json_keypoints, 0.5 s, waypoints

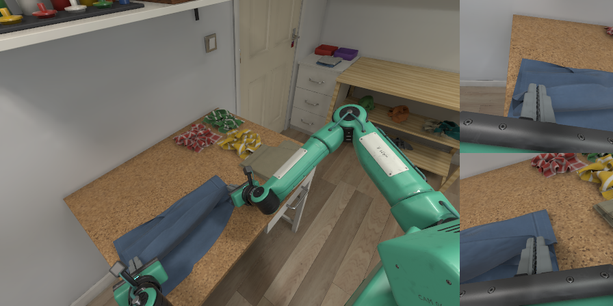R 637 -91 872, 87 1 -50, 1 -100 -1, 3. L 555 305 933, 87 1 -49, 1 -100 0, 2. Base. Camera 170 239 1555, 61 -44 -66, -61 -79 -4
{"right": {"points": [533.2, -92.5, 932.4, 637.0, -80.0, 872.4, 637.1, -102.8, 872.2]}, "left": {"points": [450.9, 304.6, 991.9, 555.3, 294.3, 932.7, 555.1, 316.6, 932.6]}, "base": [0.0, 0.0, 0.000]}

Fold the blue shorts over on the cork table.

{"right": {"points": [519.6, -91.3, 905.3, 622.6, -78.5, 843.9, 622.8, -102.6, 843.9]}, "left": {"points": [414.2, 304.8, 928.6, 518.1, 293.7, 868.3, 517.9, 317.7, 868.3]}, "base": [-0.1, 0.0, 0.000]}
